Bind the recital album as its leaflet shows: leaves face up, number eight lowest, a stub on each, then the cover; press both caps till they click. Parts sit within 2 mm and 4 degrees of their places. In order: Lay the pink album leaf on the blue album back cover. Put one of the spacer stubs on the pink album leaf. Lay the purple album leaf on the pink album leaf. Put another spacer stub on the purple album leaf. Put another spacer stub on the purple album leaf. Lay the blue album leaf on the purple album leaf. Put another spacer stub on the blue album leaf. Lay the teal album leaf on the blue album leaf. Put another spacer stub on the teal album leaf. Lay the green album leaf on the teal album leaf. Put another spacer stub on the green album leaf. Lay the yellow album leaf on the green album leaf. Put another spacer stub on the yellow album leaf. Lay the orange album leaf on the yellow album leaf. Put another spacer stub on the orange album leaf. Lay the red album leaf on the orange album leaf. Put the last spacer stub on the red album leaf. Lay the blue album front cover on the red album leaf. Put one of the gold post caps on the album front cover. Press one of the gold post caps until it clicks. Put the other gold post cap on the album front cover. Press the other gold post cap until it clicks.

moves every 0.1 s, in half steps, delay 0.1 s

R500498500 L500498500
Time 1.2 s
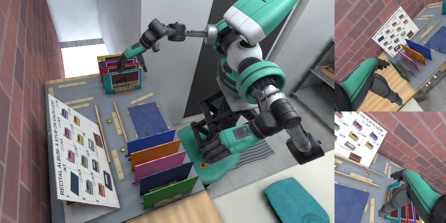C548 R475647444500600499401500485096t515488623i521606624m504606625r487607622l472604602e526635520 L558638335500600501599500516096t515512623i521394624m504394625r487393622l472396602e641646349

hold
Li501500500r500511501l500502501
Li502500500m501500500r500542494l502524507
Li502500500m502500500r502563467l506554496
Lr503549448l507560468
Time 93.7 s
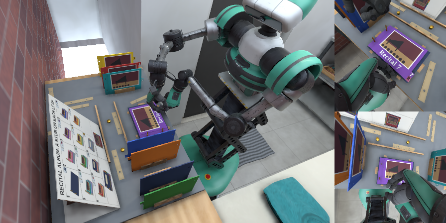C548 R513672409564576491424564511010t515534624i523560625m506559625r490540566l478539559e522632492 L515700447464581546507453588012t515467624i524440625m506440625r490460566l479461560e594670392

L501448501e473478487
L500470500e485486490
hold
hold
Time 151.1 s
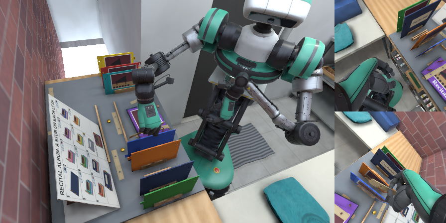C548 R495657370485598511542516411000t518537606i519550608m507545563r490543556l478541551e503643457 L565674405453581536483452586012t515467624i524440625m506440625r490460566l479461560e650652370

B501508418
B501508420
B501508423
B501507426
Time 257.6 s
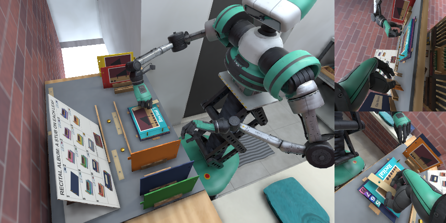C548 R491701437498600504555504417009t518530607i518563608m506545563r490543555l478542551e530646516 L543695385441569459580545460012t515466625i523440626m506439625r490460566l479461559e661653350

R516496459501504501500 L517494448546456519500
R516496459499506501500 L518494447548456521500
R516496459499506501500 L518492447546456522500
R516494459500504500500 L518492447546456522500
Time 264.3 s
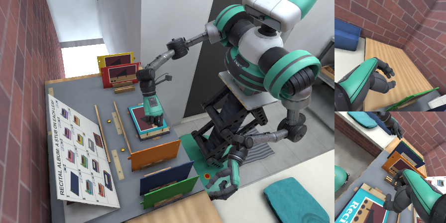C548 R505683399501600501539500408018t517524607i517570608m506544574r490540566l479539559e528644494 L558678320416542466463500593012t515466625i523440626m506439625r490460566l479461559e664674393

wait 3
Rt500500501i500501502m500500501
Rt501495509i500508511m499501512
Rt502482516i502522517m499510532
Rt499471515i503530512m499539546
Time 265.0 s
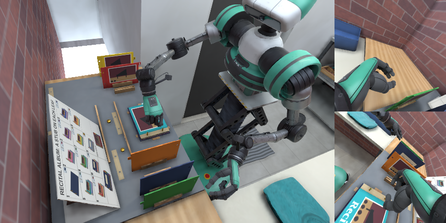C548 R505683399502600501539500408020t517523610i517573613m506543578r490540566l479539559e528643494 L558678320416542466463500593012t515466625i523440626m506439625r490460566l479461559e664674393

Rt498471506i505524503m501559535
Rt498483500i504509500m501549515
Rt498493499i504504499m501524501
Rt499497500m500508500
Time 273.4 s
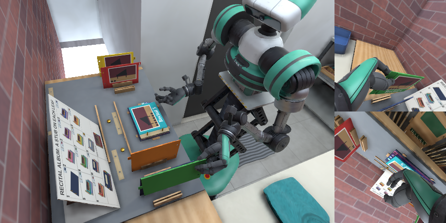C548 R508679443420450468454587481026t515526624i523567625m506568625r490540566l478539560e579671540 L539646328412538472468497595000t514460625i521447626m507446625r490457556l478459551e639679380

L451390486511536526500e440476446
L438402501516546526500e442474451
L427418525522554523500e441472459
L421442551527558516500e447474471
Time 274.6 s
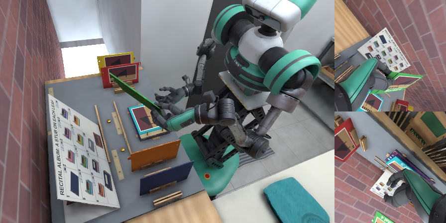C548 R508679443420450468454587481026t515526624i523567625m506568625r490540566l478539560e579671540 L501623366432514572557449564000t514460625i521447626m507446625r490457556l478459551e604665364

L462570600513536471500
L465576597512538466500
L467580590511540465500e460480513
L469588577511542462500e459470501
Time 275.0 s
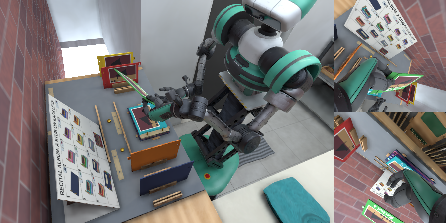C548 R508679443420450468454587481026t515526624i523567625m506568625r490540566l478539560e579671540 L494638389459518589559430541000t514460625i521447626m507446625r490457556l478459551e595663369

L475582555509538466500e460466496
L484562529506528475500e469466491
L491536511505516485500i500515494e483476491
L497514500502506493500
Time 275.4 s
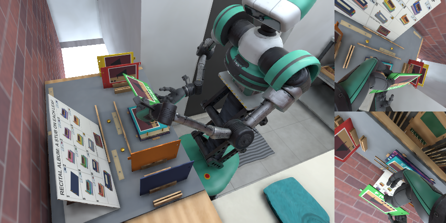C548 R508679443419450468454587481026t515526624i523567625m506568625r490540566l478539560e579671540 L489655402490517598549415520000t514460625i521447626m507446625r490457556l478459551e586655368

L501502499t504473488i498513495
Li496509496m498512494
hold
Li497511495
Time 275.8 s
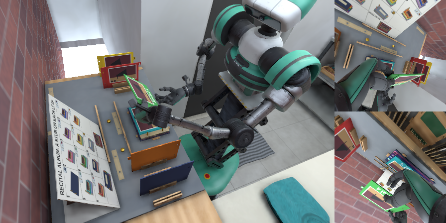C548 R508679443420450468454587481026t515526624i523567625m506568625r490540566l478539560e579671540 L489657402493517598547413518000t514460625i524448626m507446625r490457556l478459551e585654367

hold
hold
R490500496494500508500
R480504491487498515500
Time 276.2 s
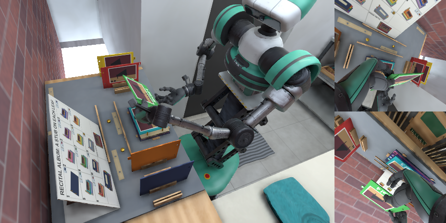C548 R508679443420450467454587481026t515526624i523567625m506568625r490540566l478539560e579671540 L489657402493517598547413519000t514460625i524447626m507446625r490457556l478459551e585654367

R471508487480494522500
R464508485478494526500
R462494484484496518500
R464478485491496508500
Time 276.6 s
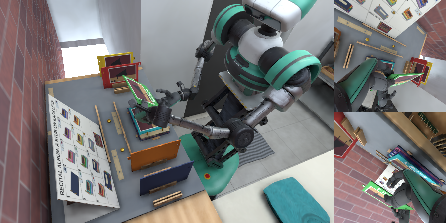C548 R501680440431433474441574468026t515526624i523567625m506568625r490540566l478539560e575673534 L489657402493517598547413519000t514460625i524447626m507446625r490457556l478459551e585654367

R468470489496498504500 Lt505473487m498511494
R475472491
R486482494
Li497512495m500510495
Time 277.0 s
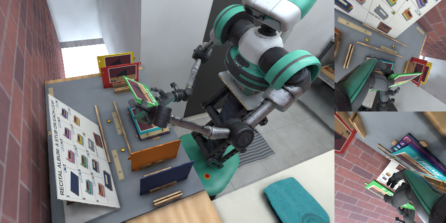C548 R495675438433430475439571465026t515526624i523567625m506568625r490540566l478539560e572673532 L489657402493517598547413519000t514460625i524447626m505446624r490457556l478459551e585654367

hold
hold
Rt500505500i500496500m500496500
hold
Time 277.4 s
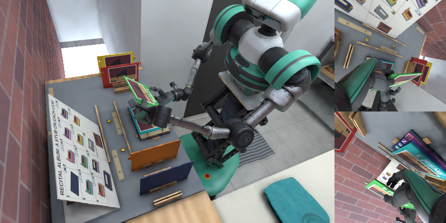C548 R494675438433430475439571465026t515526624i523567625m506568625r490540566l478539560e572673532 L489657402493517598547413519000t514460624i524447626m507446624r490457556l478459551e585654367

Rt500505500i500496500m500496500
Rt500504500i500496500m500496500
Rt500504500i500496500m500496500
Rt500504500i500496500m500496500
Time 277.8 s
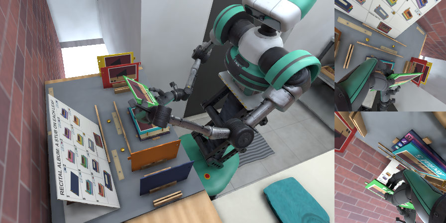C548 R494675438433430475439571465016t515532624i524562625m506562625r490540566l478539560e572673532 L489657402493517598547413519000t514460624i524447626m507446624r490457556l478459551e585654367

Rt500504500i500496500m500496500
Rt499504500i500496500m500496500
Rt499504500i500495500m500496500
Rt500504500i500495500m500496500
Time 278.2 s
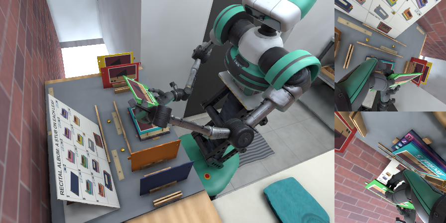C548 R494675438433430475439571465005t515537624i524557625m506557625r490540566l478539560e572673532 L489657402493517598547413519000t514460624i524447626m507446624r490457556l478459551e585654367

Rt500501500i500495500m500496500 Lt506473488
Rt500502499i500499499m500500499
Rt501512496i499495498m500497498r500500499l501500499
Rt502522491i498492496m500493496r500500497l501500497
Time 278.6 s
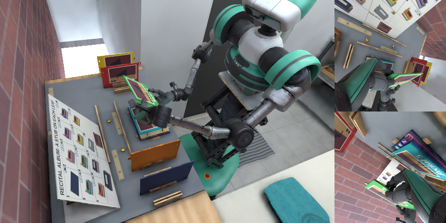C548 R494675438433430475439571465002t515537625i524554626m506554625r490540566l478539560e572673532 L489657402493517598547413519000t515460624i524447626m507446624r490457556l478459551e585654367

Rt503526489i497488495m499489495
Rm499489494r500500497l501500497
Rr500500497
Rr500500497l501501498
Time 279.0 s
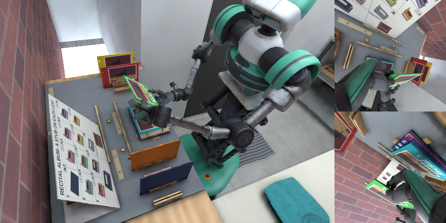C548 R494675438433430475439571465000t515540624i524554625m506554625r490540563l479539557e572673532 L489657402493517598547414519000t515460625i524447626m507446625r490457556l478459551e585654367

Ri497488495r500500497l500500498
hold
Rm499490495r500501497l500500498
L500498500t503486495i498507498m499505498
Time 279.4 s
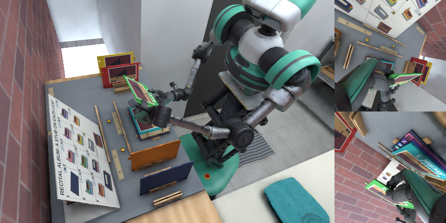C548 R494675438433430475439571465000t515540624i524554625m506554624r490540560l479539554e572673532 L489657402493517598547414519000t515460625i524447626m507446625r490457556l478459551e585654367

Lt499500500i500501500m500501500
Rr500501498l500501499 Lt500501500i500499500m500499500
Lt500501500i500497500m500498500
Lt501501500i500496500m500497500
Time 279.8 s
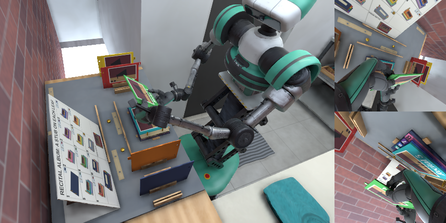C548 R494675438433430475439571465000t515540624i524554625m505554625r490541557l479540552e572673532 L489657402493517598547413519002t514463625i524447626m507445625r490457556l478459551e585654368

Rr499502499l500501499 Lt501502500m500497500
Lt501507499i500491499m500492500r500502504l500500502
Li500493499l500501503
Lm500496501r500502507l501502506
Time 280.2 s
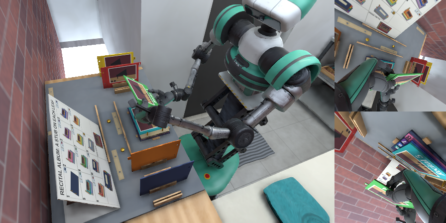C548 R494675438433430475439571465000t515540624i524554625m505554625r490543556l478541551e572673532 L489657402493517598547413518009t515465625i524442626m507440625r490457557l478459552e585654368

hold
L502496487i499500500m500501500r500500503l500500503
L504490460r500500502l500500502
L510484435499498499500r500500502l500500502
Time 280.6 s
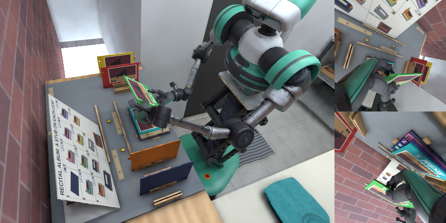C548 R494675438433430475439571465000t515540624i524554625m505554625r490543556l478541551e572673532 L489657401493517598547413518018t515470624i524437625m507436626r490459563l479461557e585654367

L516480418497498497500
R503498500501500499500 L541474439492494489500r500500501
R506500503503500497500 L578468489482488476500
R517508506510500490500 L598478536475486468500e556508455
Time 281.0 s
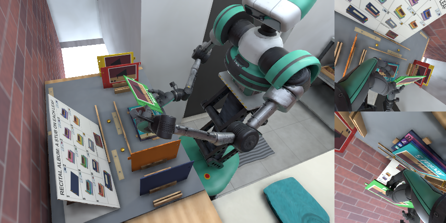C548 R494675438432431475439572465000t515540624i524554625m505554625r490543556l478541551e572673532 L494653387491520598542412522018t515470624i523437625m507437625r490459565l478461559e587651361

R534520509520500478500 L596496571471486467500e552492447
R542528507529504467500i497487494e521496522 L581520588468488467500e531476454
R544532502538508461500 L563546592464488468500e504468469
R538524497542512460500 L542568582457486469500e478464488
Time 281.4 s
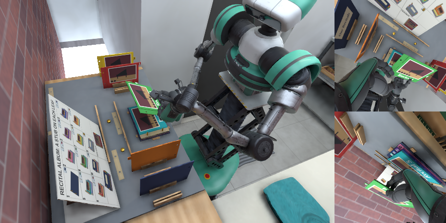C548 R500680439423446467451584477000t515540624i524553625m505554625r490543556l478541551e575672536 L513653399488543589518412545018t515470624i523437625m507437625r490459566l478461559e597649351

R530510491545514463500 L523586567451484469500e455462507
R521500488542512468500 L510582545455486476500e454476522
R514498489530510477500 L502566523471492487500e470496523
R509498492517508486500 L500540508485496493500
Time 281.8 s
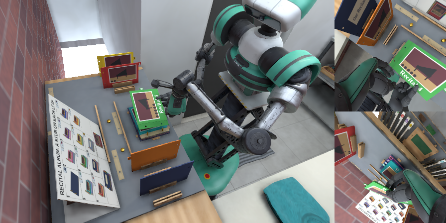C548 R507685438409481462475596510000t514540624i525553625m505555625r490543556l478541551e577675530 L519672412491572569494431572018t515470624i523437625m507437625r490459566l478461559e589642352

L501516501
R501496499501502499500
R500496500500500500500
hold
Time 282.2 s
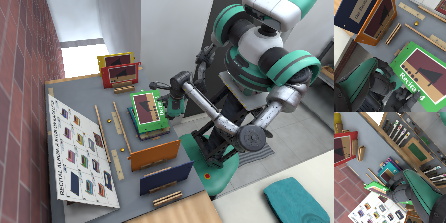C548 R508686437407490464482597519000t514540624i525553625m505555625r490543556l478541551e577677525 L519677413492577564491436576018t515470624i523437625m507437625r490459566l478461559e587642354

hold
hold
hold
R499506501494496500500t505525489m500489494 L500518500t500496500i500504500m500504500
R494512503487492498500 L497536500t500495499i500502500m500503499
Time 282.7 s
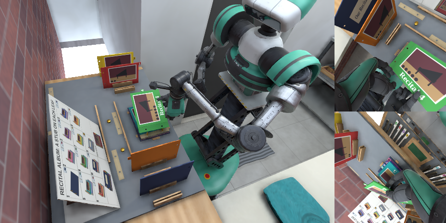C548 R508686437407490464482597519000t514540624i525553625m505555625r490543556l478541551e577677525 L519677413492577564491436576018t515470624i523437625m507437625r490459566l478461559e587642354

R493514504487490498500 L497540500t500499500m500502500
R494510503490490498500 L497534500t500498500i500501500m500501500
R497504503493494498500 L500520500t501490497i499506498m499505498r500500498l501500498
Lt500501500i500499500m499500500r500500501l501500500
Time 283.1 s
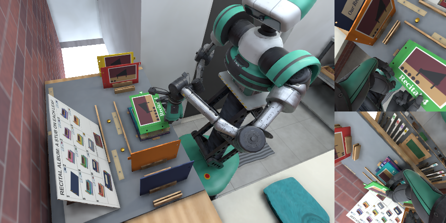C548 R507689437410488459482598510000t515540624i525553625m507555625r490543556l478541551e576675531 L519686413492577564491436576012t515467624i523439625m507440625r490459566l478461559e589645354

L500498500t500494498i500503499m500503499r500500499l500500499
Lt499504502i501498501m501498501r500500501l500500501
Lt500497500i500501500m500501500
Lt501489496i499505498m500506498r500500498l500500498
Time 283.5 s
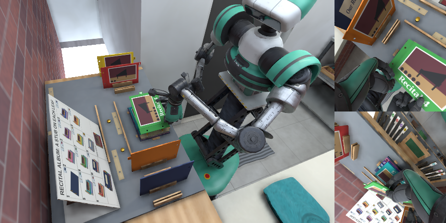C548 R506689437410487459483598508000t515540624i525553625m507555625r490543556l478541551e576675532 L519687413492577564491436576006t515463623i524442625m506442624r490459565l479461559e589645354

Lt500503501i500499501m500499501r500500501l500500501
hold
R500500500 L501500499
R500506500499500501500 L501512499
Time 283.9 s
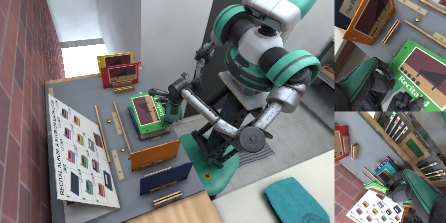C548 R506689437410487459483598508000t515540624i525553625m507555625r490543556l478541551e576675532 L519687413492577564491436576007t515464624i523441625m506442625r490460566l479461560e589645354

R501514499496498501500 L500526500
R501514499 L500532500
R500510500 L501530499
L501516499
